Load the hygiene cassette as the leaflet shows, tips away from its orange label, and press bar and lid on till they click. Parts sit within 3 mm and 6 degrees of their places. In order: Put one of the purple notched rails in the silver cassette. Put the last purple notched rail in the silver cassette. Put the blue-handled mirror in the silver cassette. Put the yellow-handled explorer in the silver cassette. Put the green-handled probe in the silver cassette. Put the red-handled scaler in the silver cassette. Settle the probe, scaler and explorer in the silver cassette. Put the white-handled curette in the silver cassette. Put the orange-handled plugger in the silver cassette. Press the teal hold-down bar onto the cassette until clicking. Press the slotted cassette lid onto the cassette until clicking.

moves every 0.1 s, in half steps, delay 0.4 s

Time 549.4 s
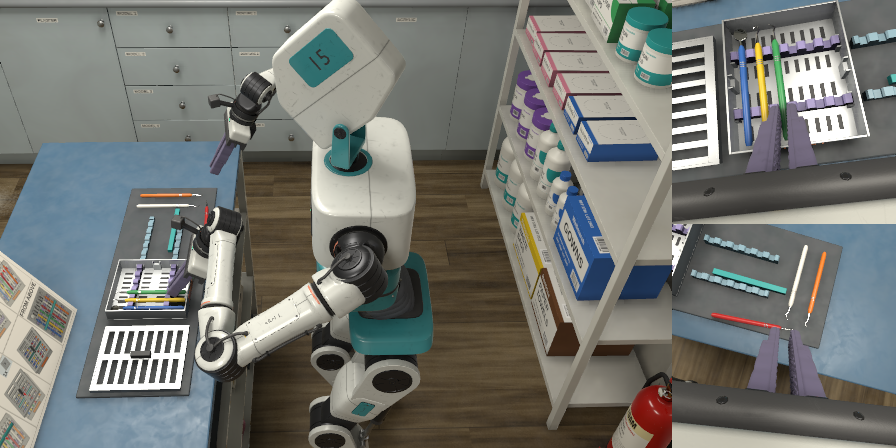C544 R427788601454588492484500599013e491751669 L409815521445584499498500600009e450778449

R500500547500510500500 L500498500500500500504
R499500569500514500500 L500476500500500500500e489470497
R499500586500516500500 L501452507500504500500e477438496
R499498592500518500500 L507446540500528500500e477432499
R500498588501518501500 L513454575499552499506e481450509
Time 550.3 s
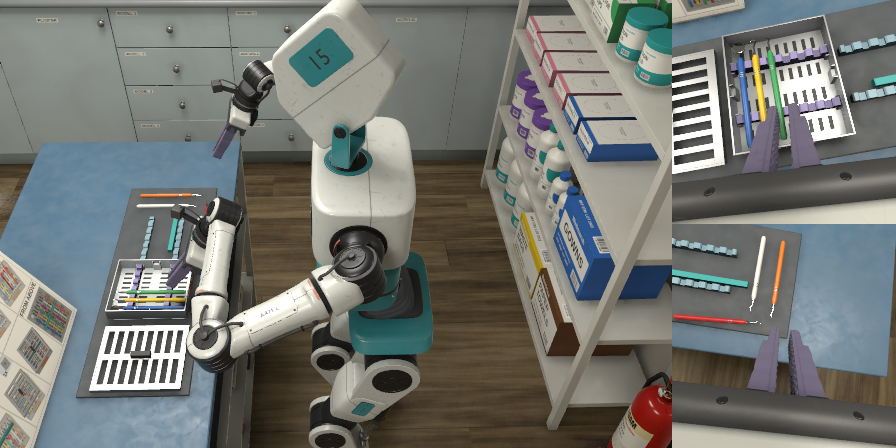C544 R427788620453588498498501600013e509747673 L410807525445584504508500600013e447767449

L519504605500574500500
L519512605500574500500
L520520602501574499500
L517524597503570500500
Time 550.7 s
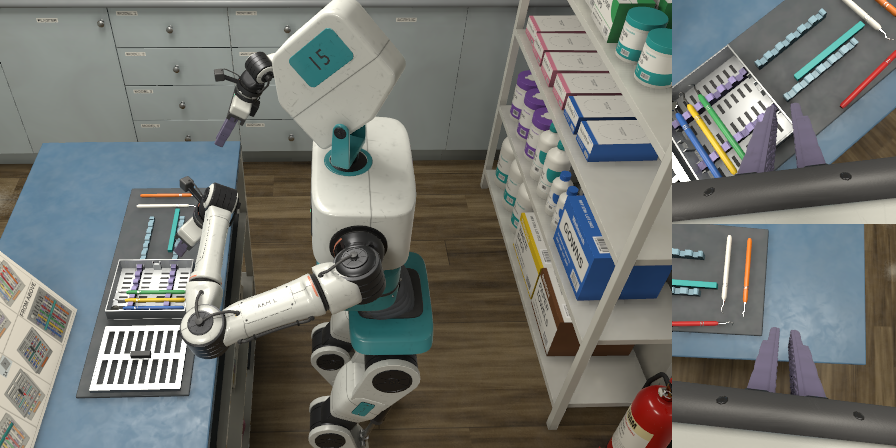C544 R427788631453588502505501600013e517744674 L414802546456585530557500582018e444763453

L513522575503554500500
L510516551500536500500
L505510526500518500500
hold
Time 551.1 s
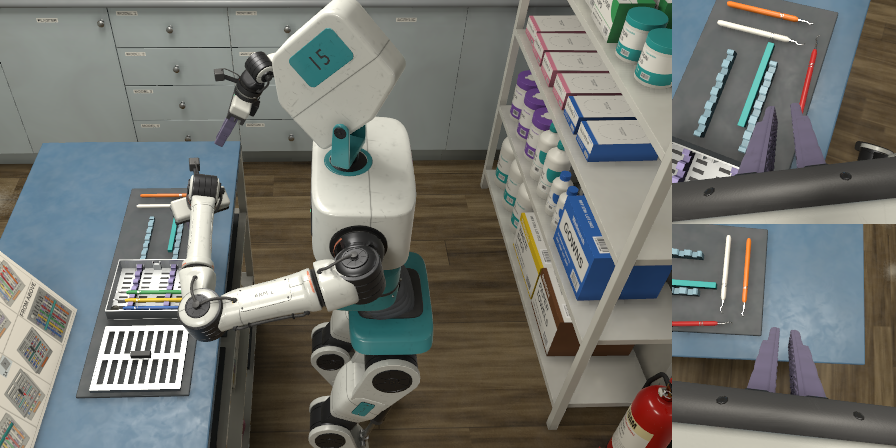C544 R427788631453588502505500600013e517744674 L418804569479585548592500539018e442763464

hold
hold
L498518510
L498536521
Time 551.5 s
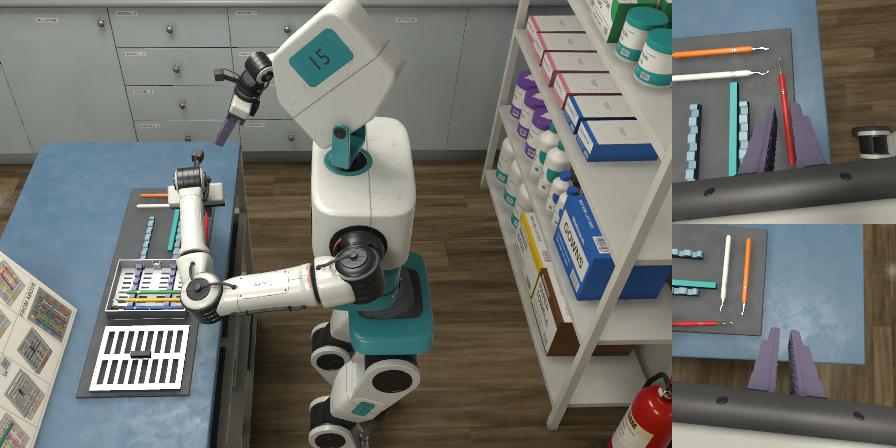C544 R427788631453588502505500600013e517744674 L421808581495585552599500511018e441765474

L498538518
L500530508
L501528501
L500522500501500501482
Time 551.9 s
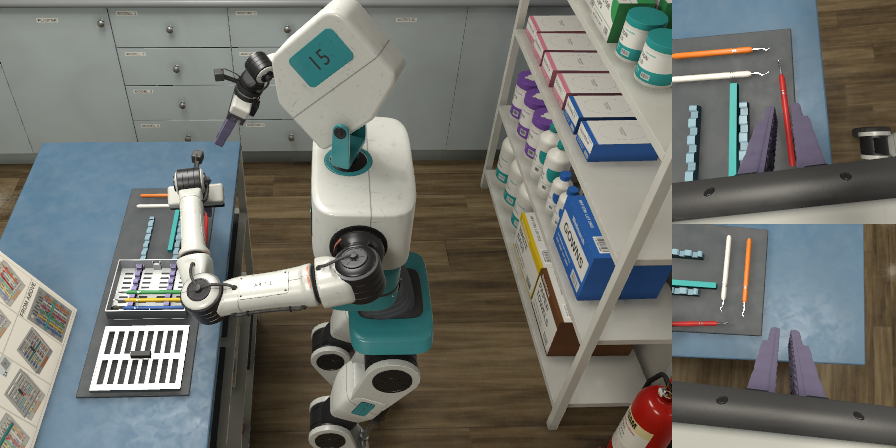C544 R427788631453588502505500600013e517744674 L421809582495585552599500511018e441766475

L497512500
hold
L500502500
hold
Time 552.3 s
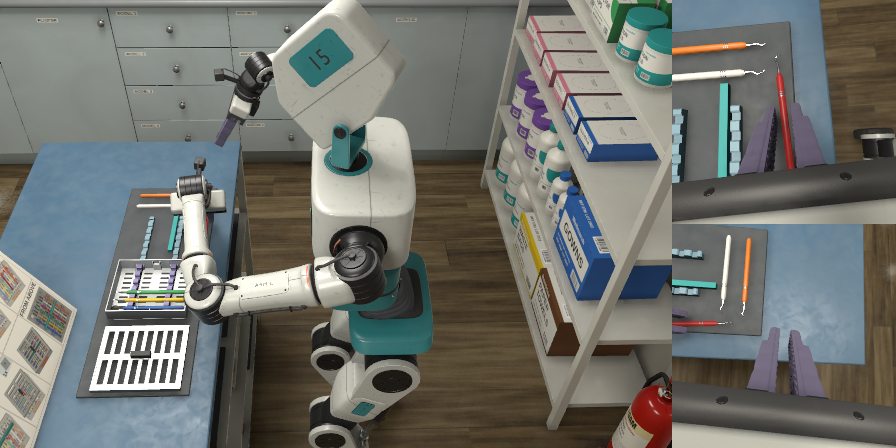C544 R427788631453588502505500600013e517744674 L421817584495585552599500511018e442769477

hold
L503498500
L501478499
L497456497
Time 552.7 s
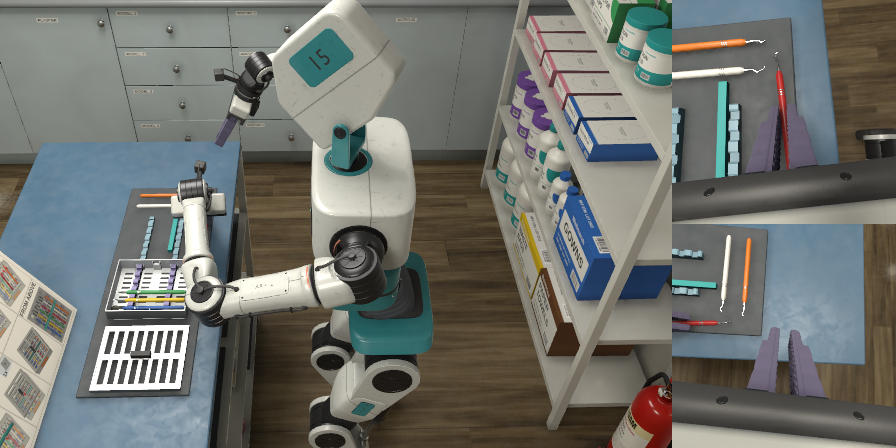C544 R427788631453588502505500600013e517744674 L420818584494585553599500511009e442770476

L493442487500490500500
L487442471500478500500
L476462443500458500500
L467484418499440499500
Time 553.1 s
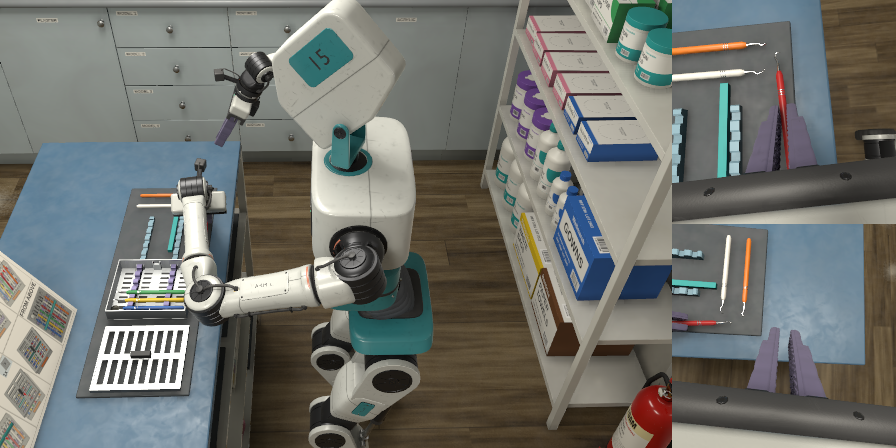C544 R427788631453588502505500600013e517744674 L421815584494585553599500511009e442769476

L463496408500434500500
L463498408500432500500
L465502407499430499500
L463504406499430499500
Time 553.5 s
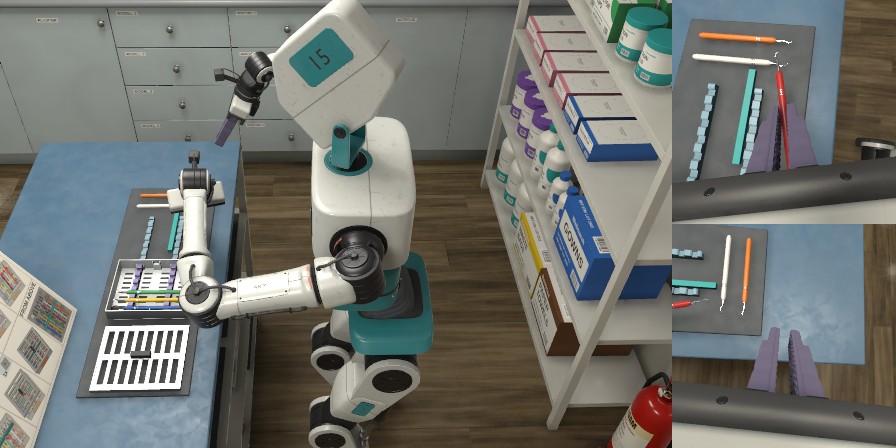C544 R427788631453588502505500600013e517744674 L416805575481585550594500534009e441764471

L462506407500432500500
L463508408500432500500
L465510410499432499500
L466510417499438499500
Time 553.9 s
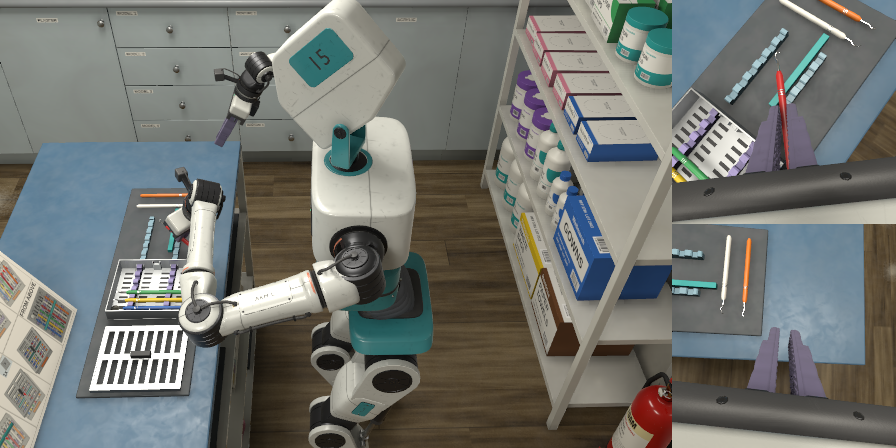C544 R427788631453588502505500600013e517744674 L408805554459585534564500577009e443763459

L474508437499452499500
L484506457499468501500
L492502480499484501500
L497500494
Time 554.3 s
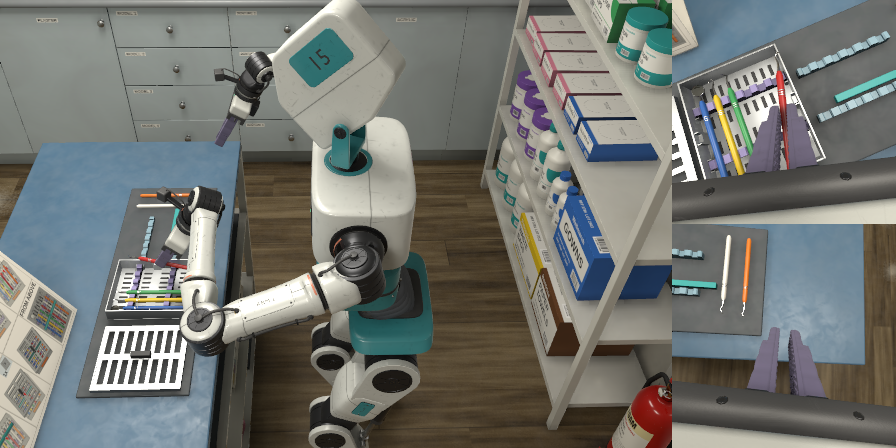C544 R427788631453588502505500600013e517744674 L400807534448585510519499598009e444764454

L500500500
hold
L500502500
L501516501
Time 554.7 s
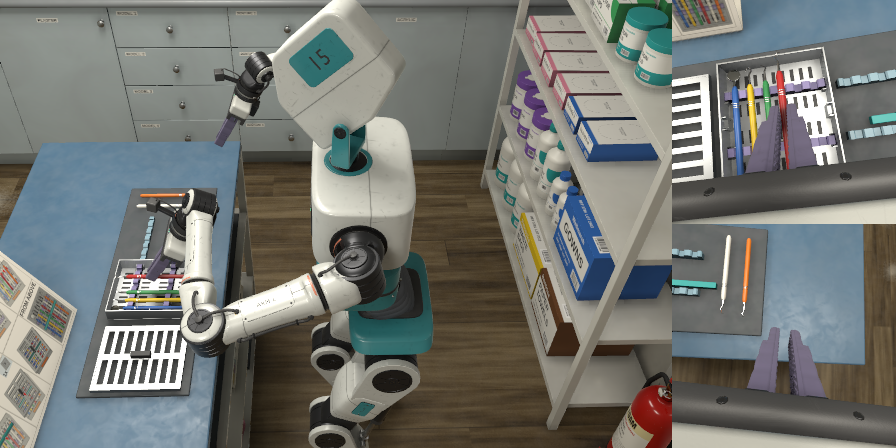C544 R427788631453588502505500600013e517744674 L397808526447585499498500600009e444764454

L503528500
L501528499
L500520500
L501518501
L500516500
hold
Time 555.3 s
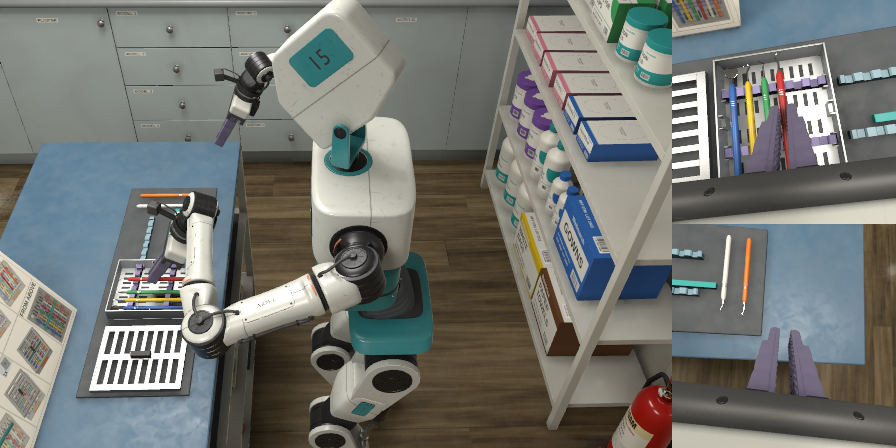C544 R427788631453588502505500600013e517744674 L397811526447585499498500600009e444766454

L500502500
hold
hold
L500502500500500500510
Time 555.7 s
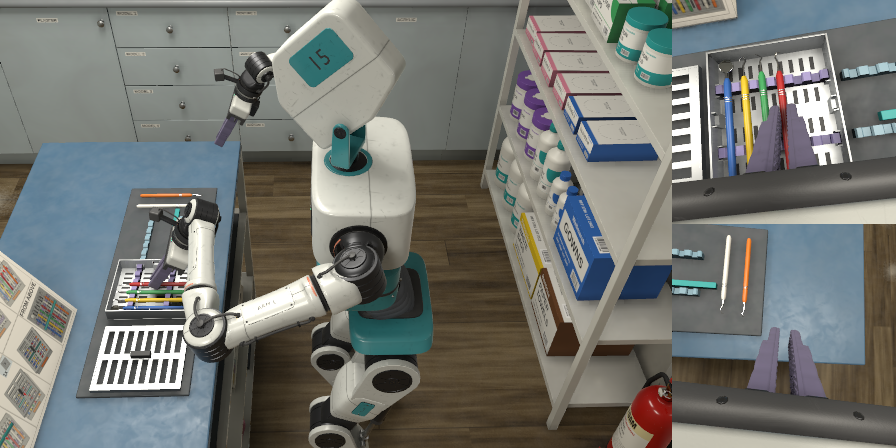C544 R427788631453588502505500600013e517744674 L397815527447585499498500600009e445768454

L500502500500500500504
hold
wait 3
L500490500
L500474500
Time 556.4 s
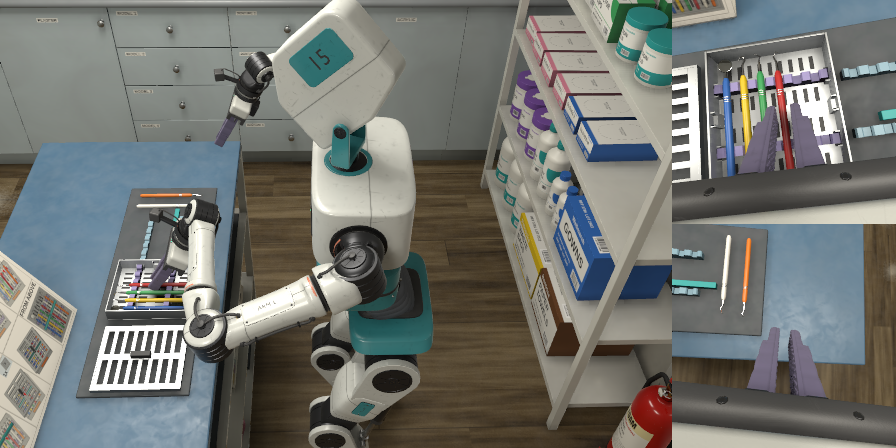C544 R427788631453588502505500600013e517744674 L397815527447585499498500600012e445768454

L503462494
L508458485500498497500
L509470475500498494500
L511494473500498494500
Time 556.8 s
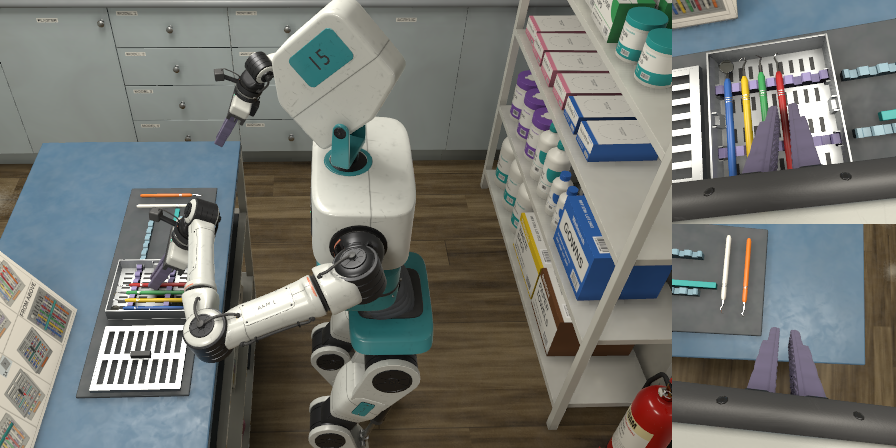C544 R427788631453588502505500600013e517744674 L397813526447585499498500600013e445767454

L509506480
L505506490
L500502497499500499500
hold
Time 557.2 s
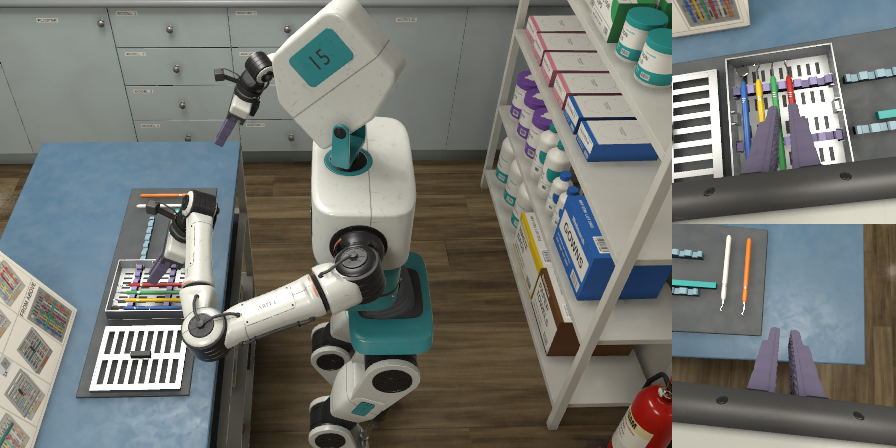C544 R427788631453588502505500600013e517744674 L398807523449586499497500600013e445764451

hold
L492512500
L484524498
L484530498500502500500
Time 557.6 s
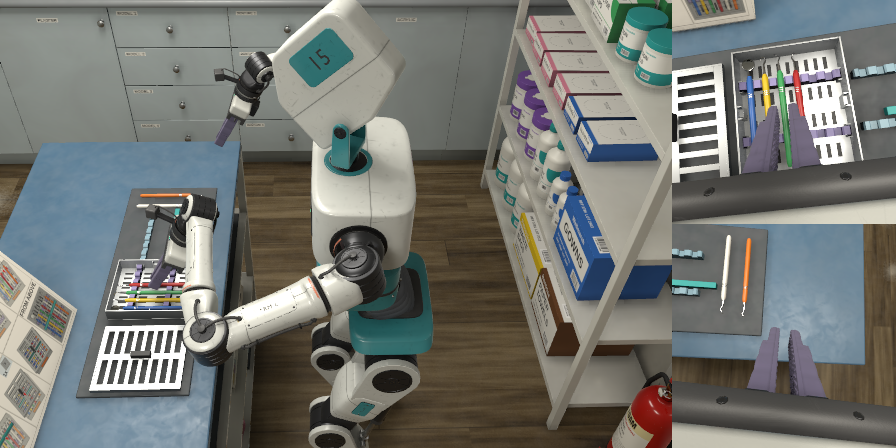C544 R427788631453588502505500600013e517744674 L399808521450587498497500600013e446765449

L487526498
L494520500
L499516499
L500508500
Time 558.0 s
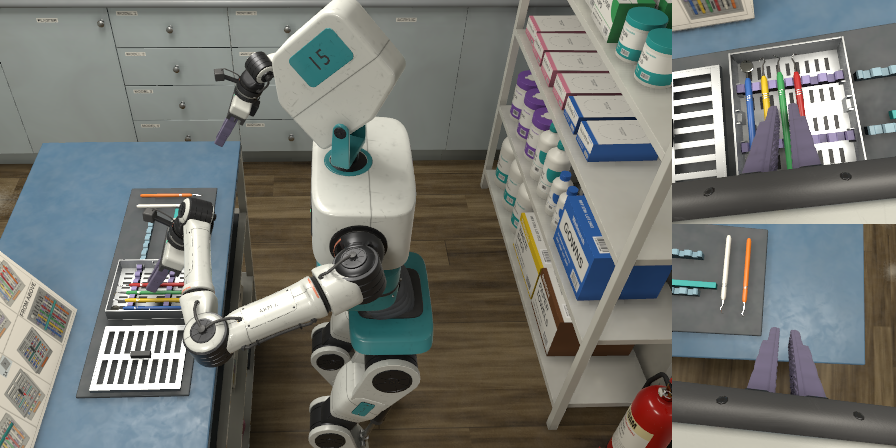C544 R427788631453588502505500600013e517744674 L397812520450587498498501600013e446766449

hold
hold
L500500500500500500487
hold
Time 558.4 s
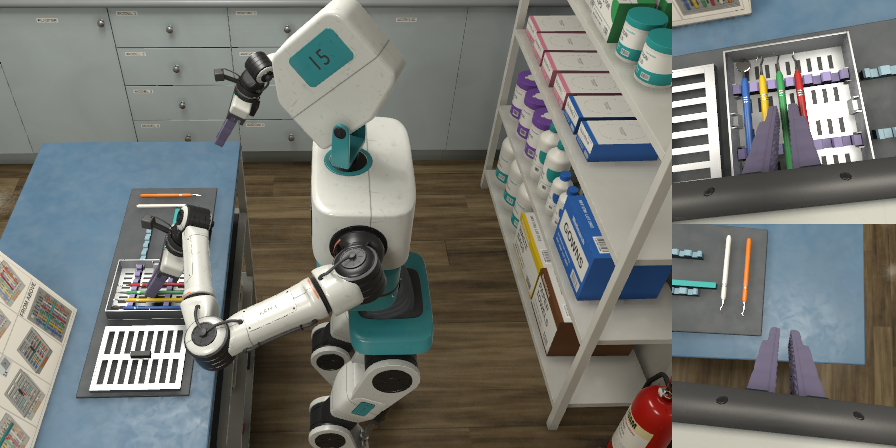C544 R427788631453588502505500600013e517744674 L396815520450587498498501600013e447768449

hold
hold
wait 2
L501498501
L503496500
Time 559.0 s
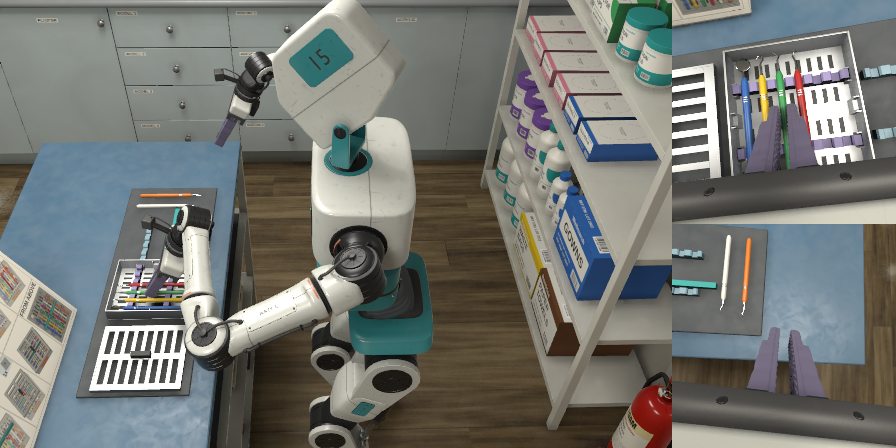C544 R427788631453588502505500600013e517744674 L396815520450587499498500600009e447768449

L504496502
L504502502
hold
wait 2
L500500500500500500510
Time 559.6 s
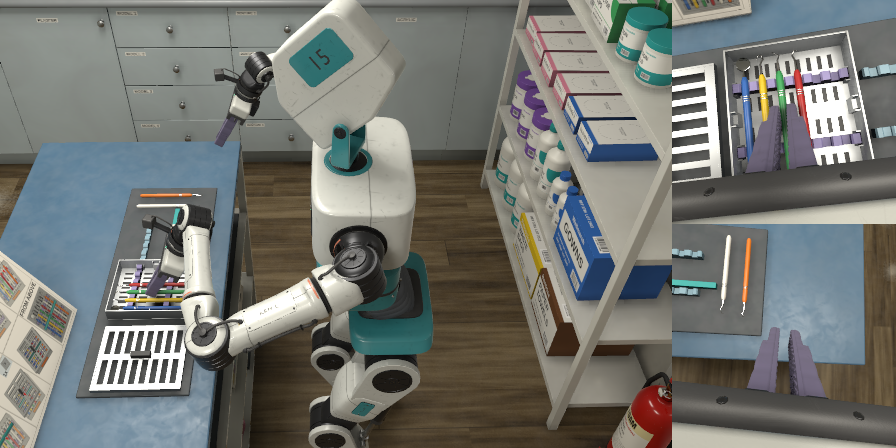C544 R427788631453588502505500600013e517744674 L396815520450587499498500600009e447768449

L500500500500500500504
hold
hold
hold
hold
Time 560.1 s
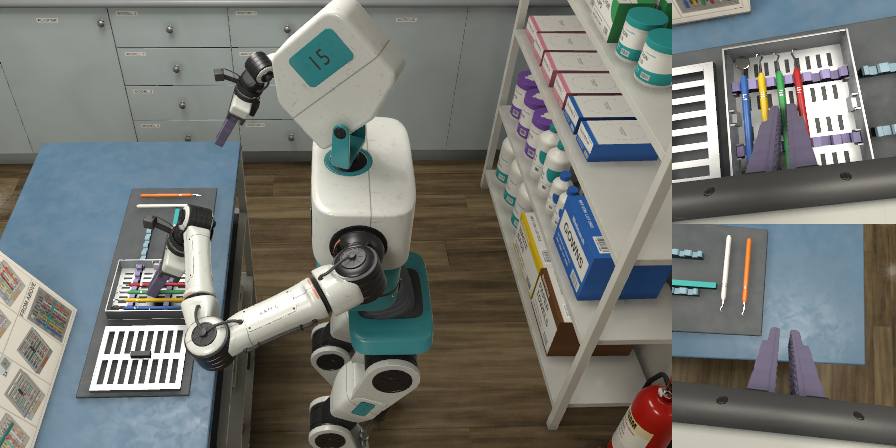C544 R427788631453588502505500600013e517744674 L397815520450587498498501600009e447768449

R496500496501490499505 L500488500
R489500491502472496500 L500462500
R481502485502452493500 L507442487500502500500
R474502478503434489500 L522438462501504499500
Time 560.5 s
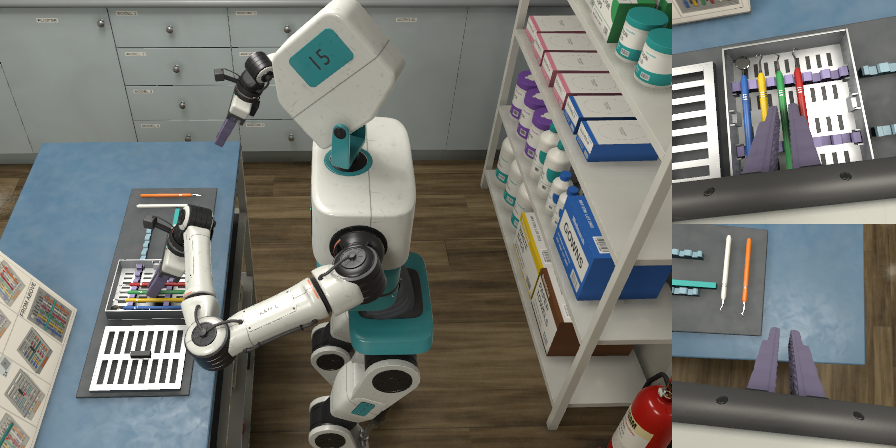C544 R427788631453588502505500600013e517744674 L397815521450587498498500600013e447768449

R471502472505424487500 L537446437501506499500
R468504472506420489500 L549460421500508497500
R468506472507420493500e420518485 L554468411499510499500
R468506472509418495500e412512476 L555472410499508499500
